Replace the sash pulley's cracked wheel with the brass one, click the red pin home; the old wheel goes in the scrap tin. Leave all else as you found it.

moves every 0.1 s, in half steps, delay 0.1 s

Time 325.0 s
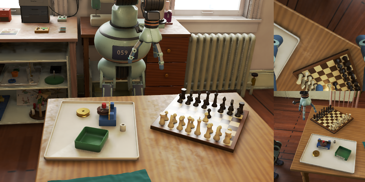C526 R520630594500600500599500513142t500418647i571541647m429541647e502513660

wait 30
B504497500
B513490500
B523483500
B531476500
B537471499
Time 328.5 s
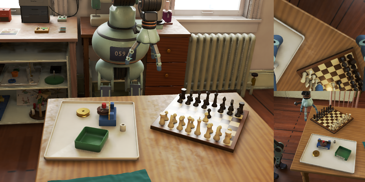C526 R515630587500600500599500513142t500418647i571541647m429541647e499513655

B540469499
B542468500
B542468500
B539470499
B533475499
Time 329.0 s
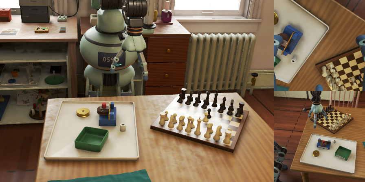C526 R501630563500600500599500513142t500418647i571541647m429541647e485513631

B526480500
B517487500
B508494500
hold
hold
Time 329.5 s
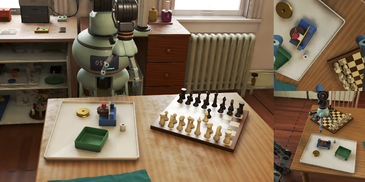C526 R494630551500600500599500513142t500418647i571541647m429541647e477513618

hold
hold
hold
hold
hold
R491504496500486500500t500509500i492495500m508495500
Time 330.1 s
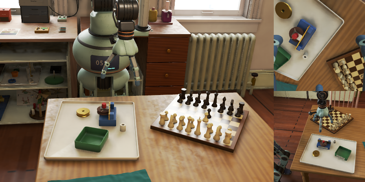C526 R494630552500600500599500513142t500418647i571541647m429541647e477513618

R480508489500472500500t500512500i490494500m510494500
R469510484500458500500t500511500i490495500m510495500
R463512483500444500500t500508499i491495499m509495499
R461514483500440500500t500506500i491495500m509495500
R459516480500440500500t500505500i491494500m509494500
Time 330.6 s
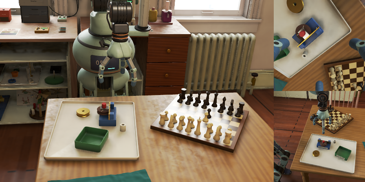C526 R488632549500600500591499542121t500431647i559534647m441534647e475515616

R461516481500440502500t500506500i490494500m510494500
R465518483500440502500t500507500i490494500m510494500
R469526484500448500500t500508500i490495500m510495500
R473532485498458500500t500508500i490494500m510494500
R480538491498474500500t500508500i496498500m504498500
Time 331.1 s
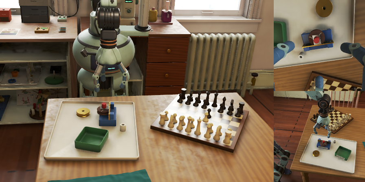C526 R478637544500600500555500583092t500441647i545526647m455526647e471519611

R489536495t500508500i496498500m504497500
R496522499t500509500i498499500
R500508500t500501500i495497499m505497499
Rt500511498i482489495m518490495
Rt500504499i496498499m504498499
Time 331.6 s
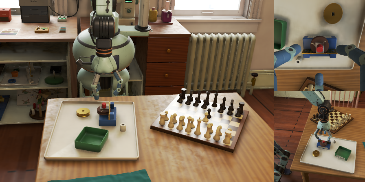C526 R475644543500600500545500589074t500453647i538522647m462521647e470523607

R500502500t500514498i488493497m513493497
R500514500t500507501i496498502m504498502
R502530500t500511501i493496502m507496502
R502546500502500500500t500510501i494497502m505497502
R500552498t500511500i497498501m503498501
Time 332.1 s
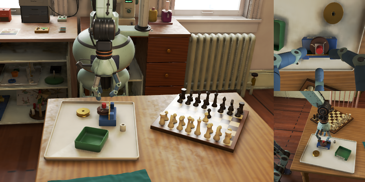C526 R476647543500600500546500589045t500466646i525514646m476514646e470525606

R500548500t500505500i497498500m503498500
R500532500t500502500m501499500
R500516500t500509496i487492494m513492494
Rt500501500i499500500m501500500
Rt500506498i492496497m508496497
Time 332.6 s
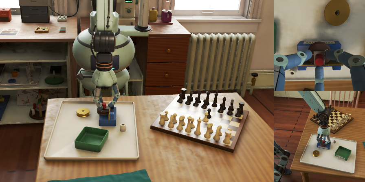C526 R476658543500600501546499589028t500477646i518510646m481510646e470531601

Rt500497502i506503503m494504503
Rt500502502i499499502m501500502
Rt500501502m500500502
Rt500504501i497498501m503498501
Rt500506500i495498500m504497500
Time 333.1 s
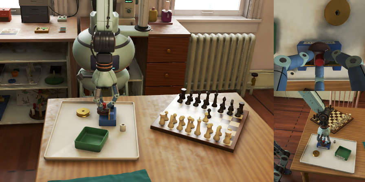C526 R476658543500600500546500589022t500480647i516509647m484510647e470531601

Rt500506500i495497500m504497500
Rt500506500i495497500m505497500
R500500500t500506497i492496496m508496496
Rt500517490i478487485m522488485
Rt500527481i467481470m533481471
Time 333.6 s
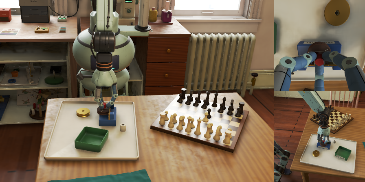C526 R476657543500600500546500589014t500485648i513507648m487507648e470531601

Rt500530479i464480466m535480467
R500498500t500529480i465480467m535480468
R500490500i465480468
R500484500
R500478500t500528481
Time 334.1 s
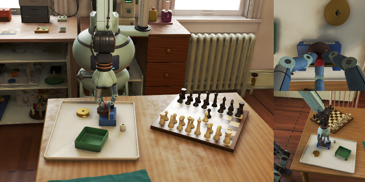C526 R476657543500600501546499589010t500487646i511507646m488507646e470530602

R500476500
R500468500
R500472500
R500476502
R500482502
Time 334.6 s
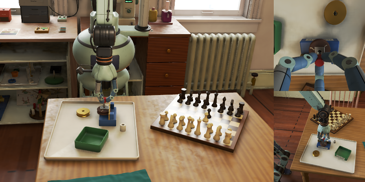C526 R476651543500600500546500589010t500487646i511507646m488507646e470527604

R500490500
R500500500
hold
hold
R511494488
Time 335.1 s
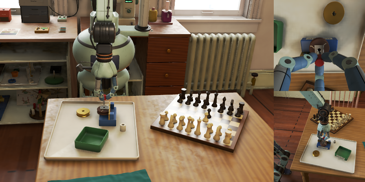C526 R476649543500600500546500589010t500487646i511507646m488507646e470526605

R524492475500502500500
R545502455500510500500
R562514439500520500500
R567524434498524500500
R562528439498520500500
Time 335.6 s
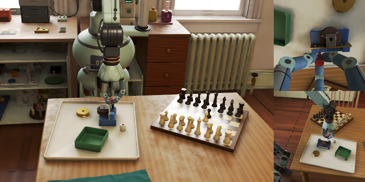C526 R484649534500600501552499585010t500487646i511507646m488507646e474533601

R545532455498512500500
R525532473
R509518490
hold
R500500500
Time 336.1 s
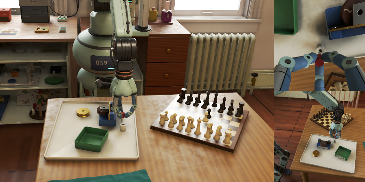C526 R495657523500600500560500580010t500487646i511506646m488507646e479546594

hold
R500502500
R503508503
R505516505
R503522503
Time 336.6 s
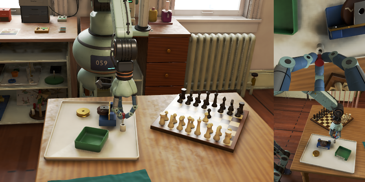C526 R495658524500600500560500580010t500487646i511506646m488507646e480546594

R500526500
R500526500
R500524500
R500516500
hold
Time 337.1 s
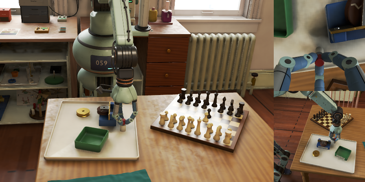C526 R495665524500600500560500580010t500487646i511506646m488507646e480550593

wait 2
R500500500t500515492i480489487m520489487
R500502500t500499500i499500500m501500500
Rt500498500i502501500m498501500
R500498500t500496500i503502500m497502500
R500486500t500490499i509505499m491505499
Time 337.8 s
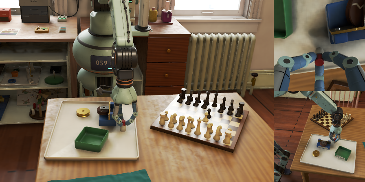C526 R495665524500600500560500580015t500484646i513508647m486508647e480550593

R497470503t500476500i521512499m479512499
R485460519500496500500t500469500i528516500m473516500
R468458538500490500500t500464500i532519500m468518500
R454472555502484500500t500467500i532519500m468519500
R445492567502482500500m477513500
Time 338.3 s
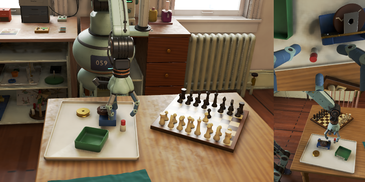C526 R491656530500600499556501583088t500447647i544526647m456526647e478541596

R448514566502484500500t500486500
R456526555500486500500
R474534533i502501500
R491534512
R500522502t500501500
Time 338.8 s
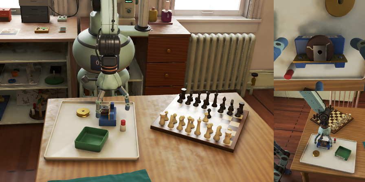C526 R480662543500600499547500588128t500427647i562536647m438536647e473533600

Rt500501500
hold
R500500500
R500500500500498500500t500508500i492495500
Rt500524503i480488503
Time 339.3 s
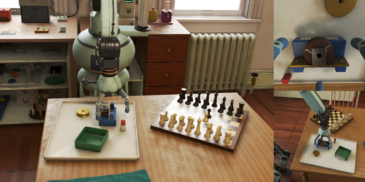C526 R480663543500600500546500589128t500428647i562536647m438536647e473534599

Rt500528503i480488503
Rt500524501i480489501
Rt500515498i483490498
Rt500509497i487493497
Ri492495498
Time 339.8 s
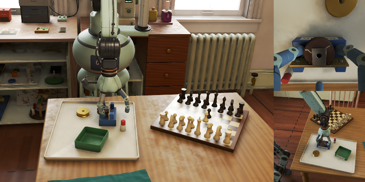C526 R480663543500600500546500589085t500461648i535520648m438536647e473534599

Rt500508496i493495498
Rt500511494i490493497
Rt500513494i488490496
Rt500514495i486488495
Rt500515497i484485494
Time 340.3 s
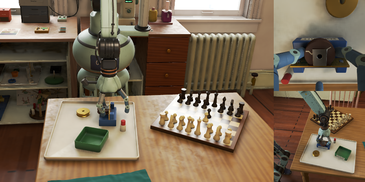C526 R480663543500600500546500589081t500464645i532520647m438536647e473534599

Rt500516499i485484494
R500498500
R488498499
R473498500
R464498498
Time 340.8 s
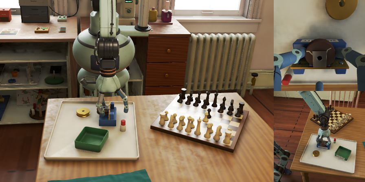C526 R478663543500600500546500589080t500465647i530521647m438536647e472534599

R458496496
R455484498
R458472494500502500500
R476470482500508500500
R493474470500514500500
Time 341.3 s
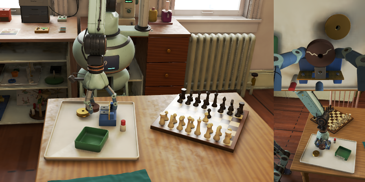C526 R467659542501600500547500588080t500465647i530522647m438536647e466532600

R503486462498524500500
R506498456496532499500
R506502450496534499500
R506502448496536499500
R507502444496536499500
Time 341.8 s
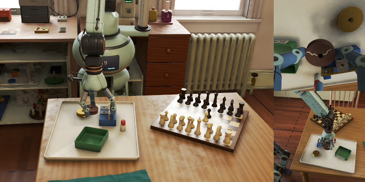C526 R468657530501600497568501573080t500465647i530522647m438536647e466536598

R507502444497534497500
R507502444497534497500
R507502444496536499500
R507502446496536499500
R507502446495534497500
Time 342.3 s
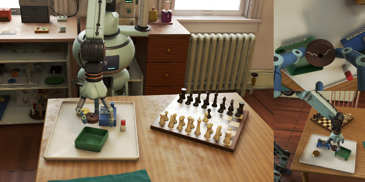C526 R470658515501600494589502546080t500465647i530522647m438536647e466547592

R505502444495534497500
R506502448496534499500
R506504458496536499500
R503502468496534499500
R503502470496522499500
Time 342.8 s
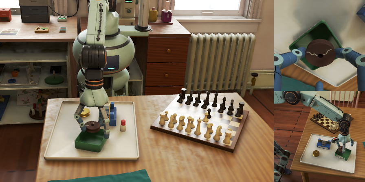C526 R471659501500600491599501515080t500465647i530522647m438536647e467562588

R503504470498508500500
R503504480
hold
hold
hold
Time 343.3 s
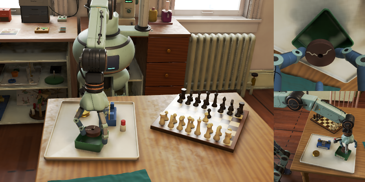C526 R472660496500599490600501508080t500465647i530522647m438536647e467572586

R502510499500492500500
R505522497500486500500
R505530497500490502500
R503530497500496502500
R502528499
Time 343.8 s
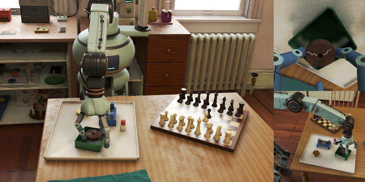C526 R472665496500599490599502515080t500465647i530522647m438536647e468578585

R500524500
R500512500
hold
hold
Rt500489500i506503500
Rt500481499i510506500
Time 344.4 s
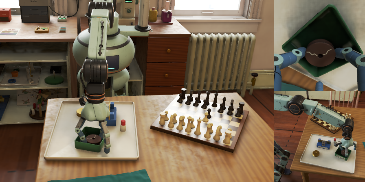C526 R472669496500599490599502515080t500465647i530522647m438536647e468581585

Rt500479498i514508499
Rt500488499i508504500
R500502500t500504500i500498500
Rt500513501i495493500
R500500500t500517500i493491500
